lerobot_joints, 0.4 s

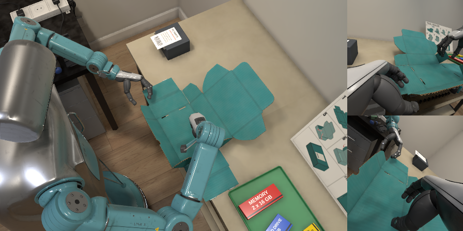R joints 53 25 -43 92 68 -78 -32, 508 -78 92, -1 0 -100, 24 97 0, 49, tips 15 15 125, 21 79 125, 4 79 125. L joints 13 67 -46 117 63 -9 50, 395 177 42, -2 -79 -61, -100 3 0, 47, tips 15 -16 124, 21 -78 125, 4 -78 125. Torso joints 281. Base. Camera 267 -524 1209, 16 44 -89, 90 -44 -6
{"right_j1.pos": 53.1, "right_j2.pos": 24.9, "right_j3.pos": -43.2, "right_j4.pos": 92.2, "right_j5.pos": 67.8, "right_j6.pos": -78.1, "right_j7.pos": -32.1, "right_grip.pos": 51, "right_thumb_x.pos": 15.1, "right_thumb_y.pos": 14.9, "right_thumb_z.pos": 124.7, "right_index_x.pos": 21.4, "right_index_y.pos": 78.5, "right_index_z.pos": 125.3, "right_middle_x.pos": 4.0, "right_middle_y.pos": 78.8, "right_middle_z.pos": 125.2, "left_j1.pos": 13.1, "left_j2.pos": 67.1, "left_j3.pos": -45.7, "left_j4.pos": 117.4, "left_j5.pos": 62.5, "left_j6.pos": -8.5, "left_j7.pos": 49.8, "left_grip.pos": 49, "left_thumb_x.pos": 15.1, "left_thumb_y.pos": -15.7, "left_thumb_z.pos": 124.2, "left_index_x.pos": 21.3, "left_index_y.pos": -78.1, "left_index_z.pos": 125.5, "left_middle_x.pos": 3.7, "left_middle_y.pos": -77.9, "left_middle_z.pos": 125.0, "t1.pos": 280.8, "forward.pos": 0.0, "left.pos": 0.0, "turn_left.pos": 0.0}

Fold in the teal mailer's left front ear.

{"right_j1.pos": 47.3, "right_j2.pos": 22.5, "right_j3.pos": -45.6, "right_j4.pos": 84.5, "right_j5.pos": 64.6, "right_j6.pos": -69.3, "right_j7.pos": -39.4, "right_grip.pos": 51, "right_thumb_x.pos": 15.1, "right_thumb_y.pos": 14.9, "right_thumb_z.pos": 124.7, "right_index_x.pos": 21.4, "right_index_y.pos": 78.4, "right_index_z.pos": 125.3, "right_middle_x.pos": 4.0, "right_middle_y.pos": 78.0, "right_middle_z.pos": 125.4, "left_j1.pos": 3.4, "left_j2.pos": 56.1, "left_j3.pos": -35.8, "left_j4.pos": 116.9, "left_j5.pos": 51.5, "left_j6.pos": -13.2, "left_j7.pos": 54.4, "left_grip.pos": 49, "left_thumb_x.pos": 14.9, "left_thumb_y.pos": -15.5, "left_thumb_z.pos": 124.2, "left_index_x.pos": 21.0, "left_index_y.pos": -78.5, "left_index_z.pos": 125.9, "left_middle_x.pos": 3.7, "left_middle_y.pos": -77.9, "left_middle_z.pos": 125.1, "t1.pos": 280.9, "forward.pos": -0.1, "left.pos": -0.1, "turn_left.pos": 0.0}
